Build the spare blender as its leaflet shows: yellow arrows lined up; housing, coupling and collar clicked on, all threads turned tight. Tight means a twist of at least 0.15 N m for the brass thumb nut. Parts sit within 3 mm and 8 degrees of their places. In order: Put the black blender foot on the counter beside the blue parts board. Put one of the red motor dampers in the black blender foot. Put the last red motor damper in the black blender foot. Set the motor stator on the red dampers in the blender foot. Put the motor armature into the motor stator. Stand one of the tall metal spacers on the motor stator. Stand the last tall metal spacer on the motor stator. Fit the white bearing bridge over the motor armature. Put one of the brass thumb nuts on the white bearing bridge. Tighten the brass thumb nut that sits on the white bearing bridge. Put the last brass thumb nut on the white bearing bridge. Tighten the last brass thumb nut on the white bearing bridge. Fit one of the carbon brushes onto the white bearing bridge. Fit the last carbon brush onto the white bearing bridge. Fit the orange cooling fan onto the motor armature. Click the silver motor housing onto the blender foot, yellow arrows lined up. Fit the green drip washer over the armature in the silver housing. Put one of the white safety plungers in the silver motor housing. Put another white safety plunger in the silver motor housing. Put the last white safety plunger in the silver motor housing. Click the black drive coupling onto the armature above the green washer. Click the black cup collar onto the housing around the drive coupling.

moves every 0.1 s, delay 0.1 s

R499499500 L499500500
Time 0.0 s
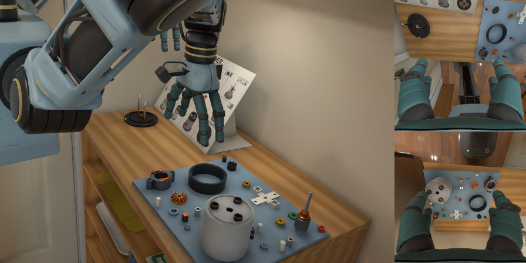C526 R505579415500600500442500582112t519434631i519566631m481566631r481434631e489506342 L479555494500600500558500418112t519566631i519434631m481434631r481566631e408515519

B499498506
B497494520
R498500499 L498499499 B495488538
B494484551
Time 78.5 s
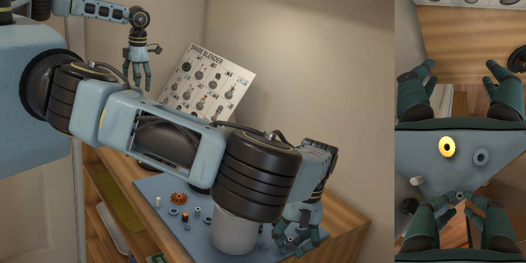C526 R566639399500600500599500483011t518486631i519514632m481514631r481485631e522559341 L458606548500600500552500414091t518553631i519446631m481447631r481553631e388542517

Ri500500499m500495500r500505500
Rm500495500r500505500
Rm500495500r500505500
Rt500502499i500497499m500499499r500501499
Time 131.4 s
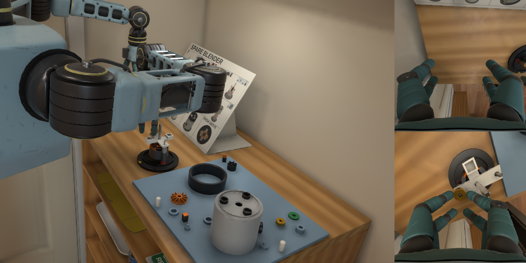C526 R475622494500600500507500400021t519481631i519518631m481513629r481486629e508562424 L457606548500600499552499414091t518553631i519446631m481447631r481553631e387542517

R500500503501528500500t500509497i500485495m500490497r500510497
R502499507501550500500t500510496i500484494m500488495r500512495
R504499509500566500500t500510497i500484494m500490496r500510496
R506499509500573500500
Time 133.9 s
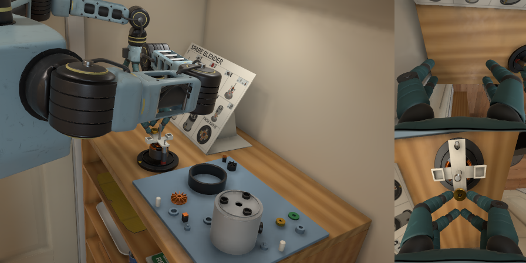C526 R477622498500600500425500434022t519481631i519519631m481508627r481491627e505564426 L457606548500600499552499414091t518553631i519446631m481447631r481553631e387542517

R494499488500422500500
R496499487500426501500t500501500
R498499490500446501500t500502500
R499500494500469500500
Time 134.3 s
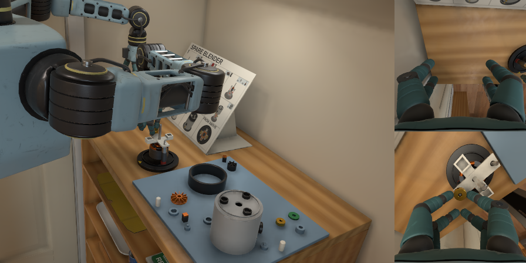C526 R475622494500600500496500400021t519481631i519519631m481508627r481491627e507563424 L457606548500600499552499414091t518553631i519446631m481447631r481553631e387542517

R500500497
R500500498500496500500
hold
hold
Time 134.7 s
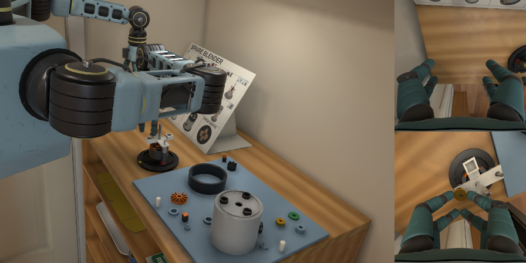C526 R475622494500600500507500400020t519482631i519519631m481508627r481491627e508563424 L457606548500600499552499414091t518553631i519446631m481447631r481553631e387542517

Ri500499500
R500499498500501500500t499502500i500497499m500504503r500496503
R499499499500503500500t499506498i500491497m500498500r500502500
R500499501500517500500t500509497i500485495m500492498r500508498
R501499504500539500500t500510496i500485495m500490496r500510496
R502499507500559500500i500485495m500492497r500508497
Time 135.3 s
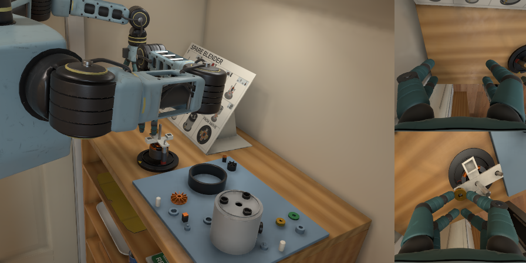C526 R475622494500600500497500400017t518484630i519517630m481506628r481493628e507563425 L458606548500600499552499414091t518553631i519446631m481447631r481553631e387542517

R504499509500570500500t500510497m500493497r500507497
R507499508500575500500
R509499507500576499500
R510499504500577499500
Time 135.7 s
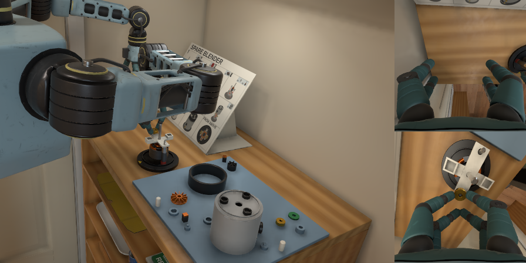C526 R477622497500600500429500430017t518484630i519517631m481506628r481493628e505564426 L457606548500600499552499414091t518553631i519446631m481447631r481553631e387542517

R511499502500577499500
R512499499501577499500
R512499497501577499500
R510499496500565500500t500509497i499487495m500494498r500506498
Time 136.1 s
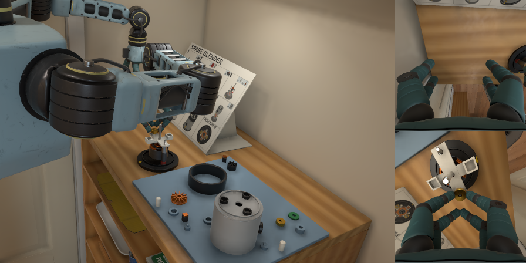C526 R480622499500600500400500509017t518484631i519517631m481506628r481493628e506564426 L458606548500600499552499414091t518553631i519446631m481447631r481553631e387542517

R506499496500542500500i499487495m500495498r500505498
Ri499487495
Rt500508497i499488496m500496498r500504498
Ri499489496
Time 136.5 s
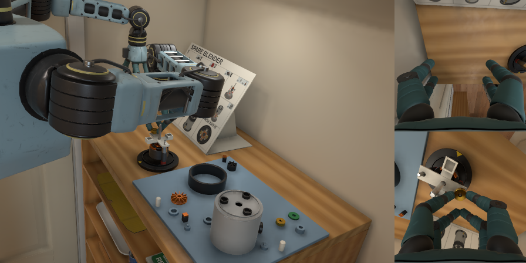C526 R482622498500600500415500552017t518484631i519517631m481506628r481493628e506565425 L458606548500600499552499414091t518553631i519446631m481447631r481553631e387542517

Rt500507497i499489496
R499499499500496500500t500505498i499492497m500497499r500503499
R496499501500476500500t500502499i500497499m500499499r500501499
R492499502500452500500t500499500i500501500m500501500r500499500
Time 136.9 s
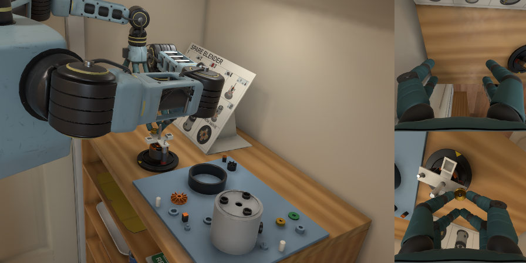C526 R482622498500600500415500553017t518483630i519517631m481506628r481493628e506565425 L458606548500600499552499414091t518553631i519446631m481447631r481553631e387542517

R489499501500434501500t500498500i500503500m500503500r500497500
R487500499500425501500t500498500
R487500497500423501500
R488499494501422500500i500499500
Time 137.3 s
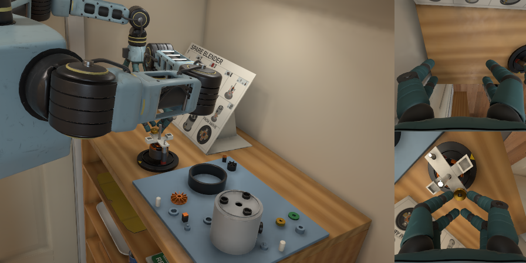C526 R479622499500600500400500494022t518481631i519519631m481508628r481491628e505564426 L457606548500600499552499414091t518553631i519446631m481447631r481553631e387542517

R490499492501422500500
R492499489500422500500
R494499488500422500500t500501500m500503501r500497501
R496499487500426500500m500506501r500496501
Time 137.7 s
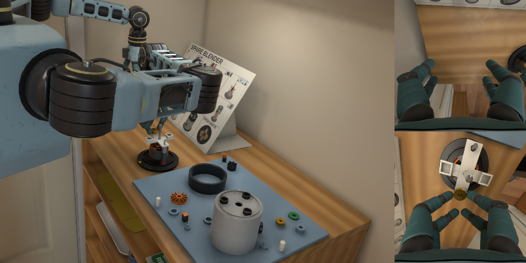C526 R476622497500600500441500419022t518480631i519519631m481509628r481490628e506563426 L457606548500600499552499414091t518553631i519446631m481447631r481553631e387542517

R497500490500446500500t500501500r500496501
R499500493500469500500
hold
hold
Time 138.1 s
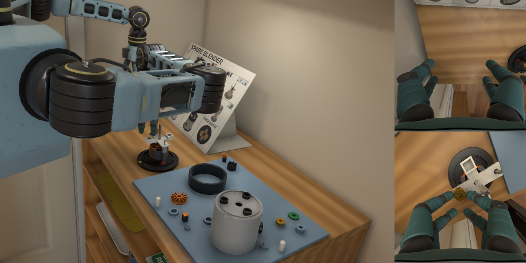C526 R475622494500600500503500400021t518481631i519519631m481514629r481486629e508562424 L457606548500600499552499414091t518553631i519446631m481447631r481553631e387542517

Rt500501500
R500499499
hold
R500499499500502500500t500501500i500498499m500501501r500499501
R500499499500503500500t500505498i500491497m500495499r500505499
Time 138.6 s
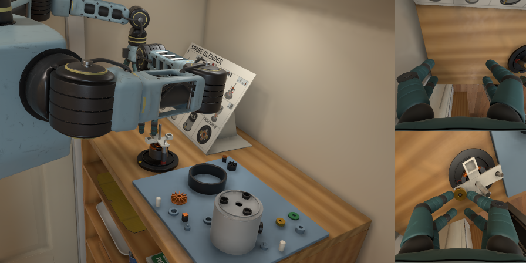C526 R475622494500600500507500400021t518482631i519519631m481515630r481486629e508562424 L457606548500600499552499414091t518553631i519446631m481447631r481553631e387542517

R500499501500517500500t500509497i500485495m500489496r500511496
R501499505500539500500t500510496i500484494m500487495r500512495
R503499508500559500500t500510497m500490496r500510496
R505499509500570500500r500506498
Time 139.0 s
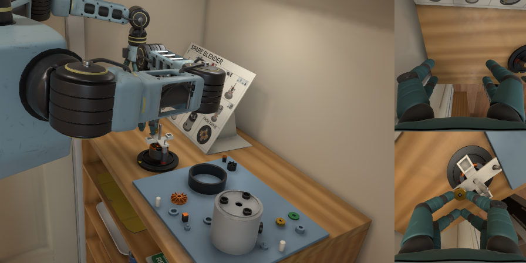C526 R475622495500600500473500404017t518483630i519516630m481506627r481494627e507563425 L458606548500600499552499414091t518553631i519446631m481447631r481553631e387542517

R507499508500575500500
R509499507500576499500i500485494
R511499504500577499500
R512499502500577499500
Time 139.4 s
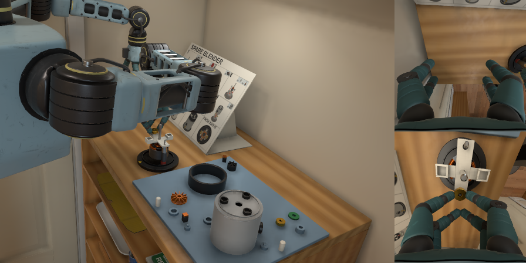C526 R477622498500600500415500447017t518484630i519516630m481507627r481494627e505563426 L457606548500600499552499414091t518553631i519446631m481447631r481553631e387542517

R512499499500577500500
R512499497500577500500
R510499495500564500500
R506499496500541499500
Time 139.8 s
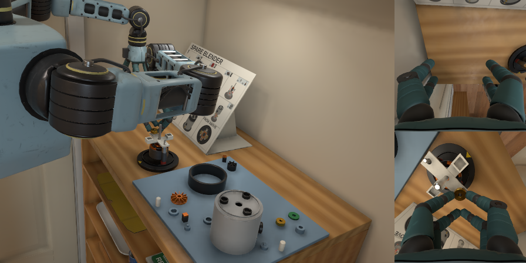C526 R482622498499600500407500538017t518484630i519516630m481507627r481494627e506564425 L458606548500600499552499414091t518553631i519446631m481447631r481553631e387542517

R502499497500520499500
hold
hold
hold
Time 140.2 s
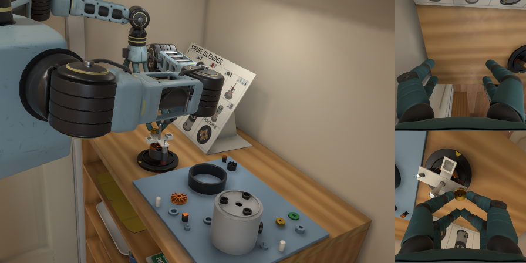C526 R482622498500600500415500553017t518483630i519516630m481507627r481494627e506564425 L458606548500600499551499414091t518553631i519446631m481447631r481553631e387542517

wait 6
R496499500500476501500t500505499i500492498m500497499r500502499
R492499501500451501500t500501500i500501500m500501500r500501500
R488499501501432501500t500498500i500502500m500502500r500498500
R487499500501425500500
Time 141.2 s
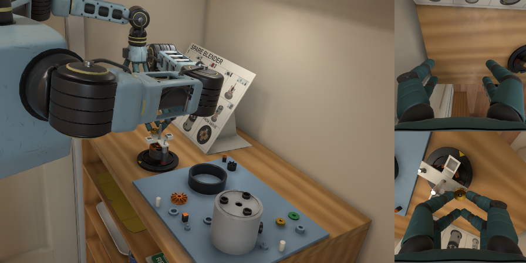C526 R481622499500600499403500525019t518483631i519518631m481508628r481494627e505564426 L458606548500600499552499414091t518553631i519446631m481447631r481553631e387542517

R487499497501423500500
R488499495500422500500
R489499492500422500500i500499500
R491499490500422500500
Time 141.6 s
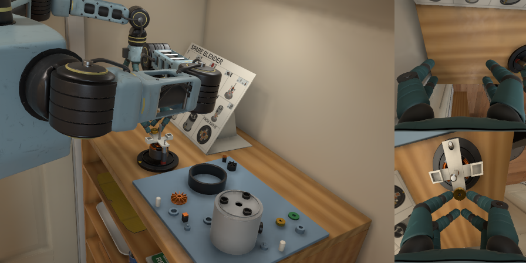C526 R477622498500600500418500443022t518481631i519518630m481509627r481492627e505563426 L457606548500600499552499414091t518553631i519446631m481447631r481553631e387542517

R494499488500422501500
R496499487500426501500i500499500
R498500490500446500500
R500500493500470500500t500502500
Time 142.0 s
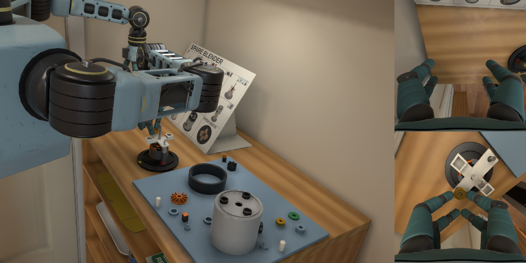C526 R475622495500600500489500401021t518481631i519518631m481509627r481492627e507562425 L457606548500600499552499414091t518553631i519446631m481447631r481553631e387542517

Ri500498499
R500499498
Ri500498499
hold
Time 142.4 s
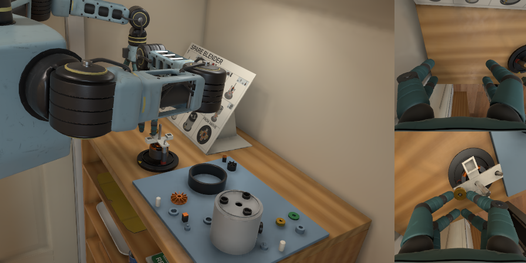C526 R475622494500600500506500400020t518482631i519518630m481509627r481492627e508562424 L457606548500600499552499414091t518553631i519446631m481447631r481553631e387542517

Rt500502500i500497500m500504503r500496503
R500499499501502500500t500506498i500491498m500498501r500501501
R500499501501516500500t500510496i500486495m500492497r500508497
R501500505500539500500t500510496i500485494m500490496r500510496
R502500508500559500500t500510496i500484494m500491496r500509496
